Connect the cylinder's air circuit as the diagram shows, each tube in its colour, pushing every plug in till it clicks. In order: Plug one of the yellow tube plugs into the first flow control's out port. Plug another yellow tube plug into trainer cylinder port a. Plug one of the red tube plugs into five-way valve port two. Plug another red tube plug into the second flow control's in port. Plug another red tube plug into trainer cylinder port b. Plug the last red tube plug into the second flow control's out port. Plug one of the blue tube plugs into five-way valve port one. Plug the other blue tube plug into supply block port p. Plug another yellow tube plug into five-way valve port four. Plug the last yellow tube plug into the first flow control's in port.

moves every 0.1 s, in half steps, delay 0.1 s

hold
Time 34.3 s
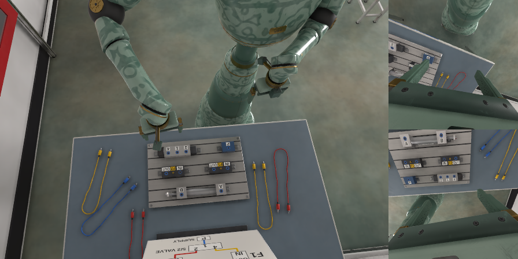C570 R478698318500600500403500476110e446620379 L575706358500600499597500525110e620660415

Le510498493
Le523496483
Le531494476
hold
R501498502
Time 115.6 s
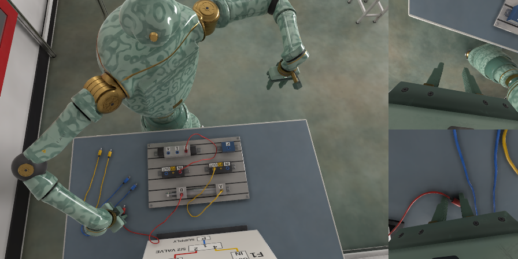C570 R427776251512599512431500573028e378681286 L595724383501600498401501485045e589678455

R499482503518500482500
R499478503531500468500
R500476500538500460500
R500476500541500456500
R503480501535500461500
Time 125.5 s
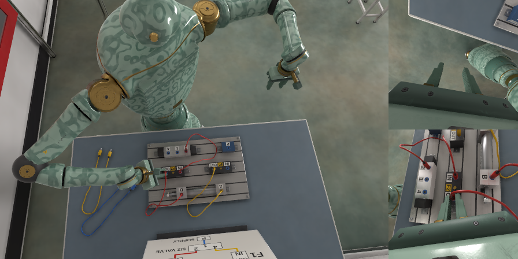C570 R474758293555581520534500406012e379681285 L595724383501600498401501485045e589678455

R500510500
R500510500
R500510500
R500512500
R500514500
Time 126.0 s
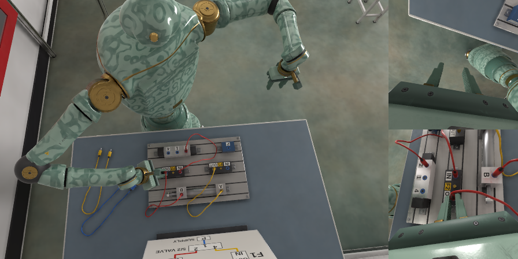C570 R474760293556581520534499406012e380682285 L595724383501600498401501485045e589678455

R498518501
R498524501
R498528501
R498534501
R497538499
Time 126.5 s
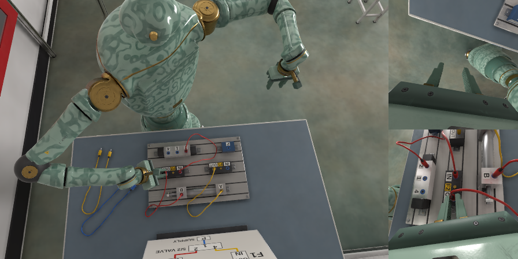C570 R474760293558579519534499406012e379682285 L595724383501600498401501485045e589678455

R500500496500500500500
hold
R501484497
hold
hold
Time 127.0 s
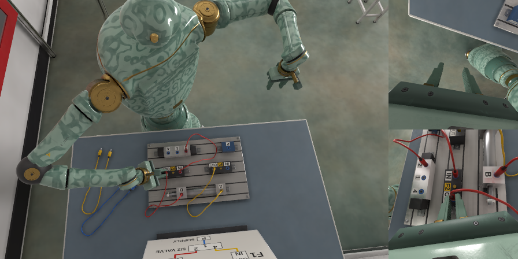C570 R475762293557580520534499406012e380683284 L595724383501600498401501485045e589678455

hold
hold
hold
R501502497
R501508497
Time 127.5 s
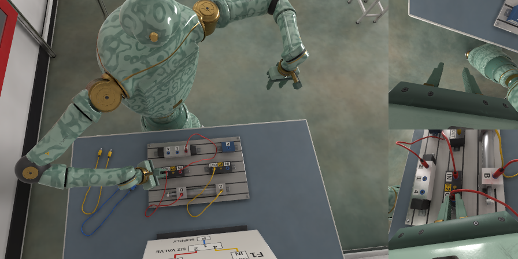C570 R475761293558579520534499406012e380683285 L595724383501600498401501485045e589678455

R501510497
R499514498
R499516498
R501518497
R501522497
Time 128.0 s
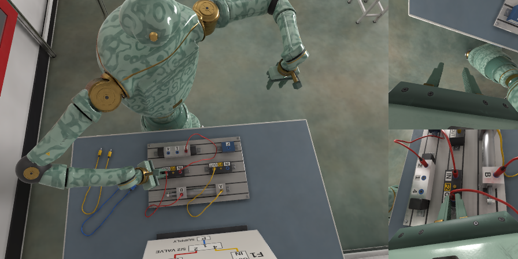C570 R474762293559578520534498406012e380683285 L595724383501600498401501485045e589678455

R501524497
R501528497
R501528497
R501530497
R501536497
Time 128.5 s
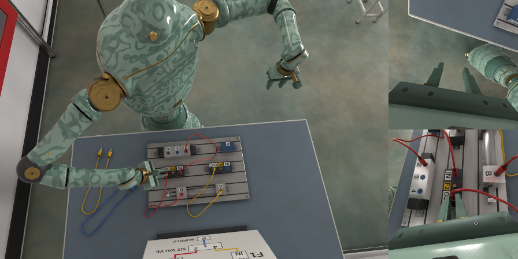C570 R474764293560578520534498406012e380684284 L595724383501600498401501485045e589678455

R501502497501500502500
R503502496500500500500
hold
hold
hold
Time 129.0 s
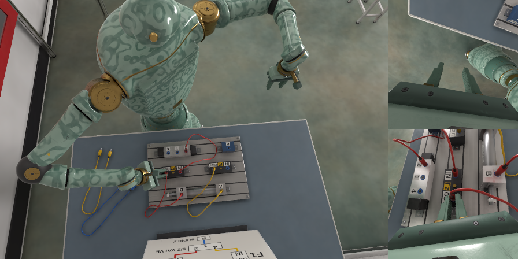C570 R474764293560577520534498406012e380684284 L595724383501600498401501485045e589678455

hold
R502500499500500500500
hold
hold
hold
R500500500
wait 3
R500500500500500500512
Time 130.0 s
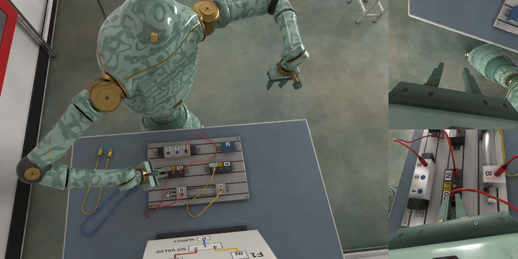C570 R474764293560577520534499406012e380684285 L595724383501600498401501485045e589678455

hold
hold
R495494498
R488486493
R488484493
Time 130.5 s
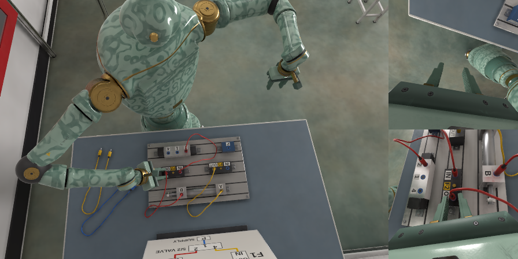C570 R474763293560577520534499406024e380683285 L595724383501600498401501485045e589678455

R492486497
R493482499500502500500
R492474497502504499522
R487464495510510502500
R481458493520518506500
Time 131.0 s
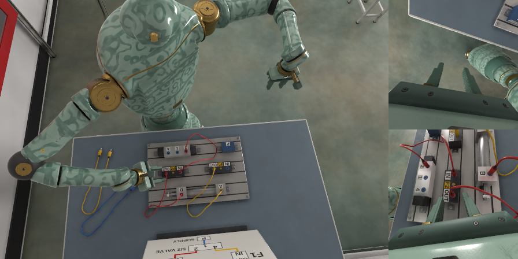C570 R471757292561577520532500405046e377679287 L595724383501600498401501485045e589678455

R476456491533528509500
R473456491542538513500
R471462490547542515500
R467466487550544516500
R462472485551544518500
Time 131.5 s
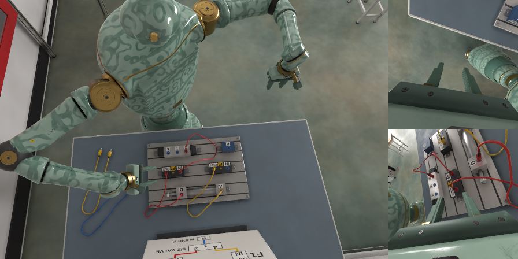C570 R464746289560575528498536407046e371670292 L595724383501600498401501485045e589678455

R458480482550544521500
R454490482551542522500
R454500482551542522500
R456510481550542525500
R457518483550542527500
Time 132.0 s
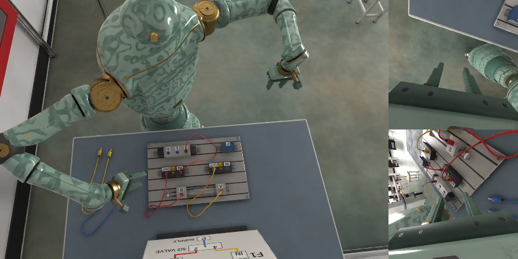C570 R452743284559571538455568443046e369664296 L595724383501600498401501485045e589678455

R459524484550540527500
R462528485549540528500e505522491
R467530487544536528500e498532496
R475530490539530526500e496542497
R478528491534528526500e498542496
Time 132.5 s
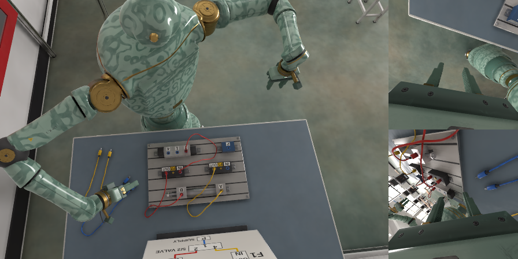C570 R441751280557566549424565501046e370671294 L595724383501600498401501485045e589678455

R483526493531524523500e501536497 Le500500500
R487524495527520520500e501534497 Le500498500
R487522495524518517500e502530499 Le499498498
R487522495525520519500e502530499 Le499500498
R489520496526522521500e504528500
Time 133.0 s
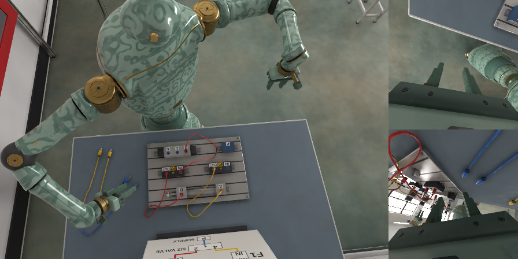C570 R437757278556563554417545533046e370680293 L595724383501600498401501485045e589678455

R493516499519516517500e504520500
R496508500509508509500e501510502
Re500502500
R498500501500500500500
hold
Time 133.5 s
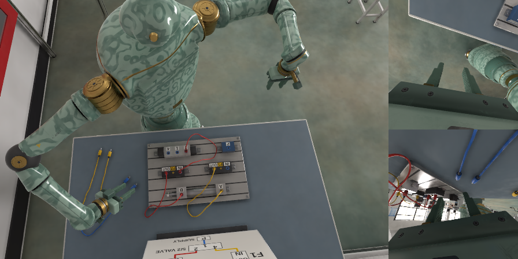C570 R436760278555562556417535543046e371682293 L595724383501600498401501485045e589678455

R502498499
hold
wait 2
R501498502
hold
hold
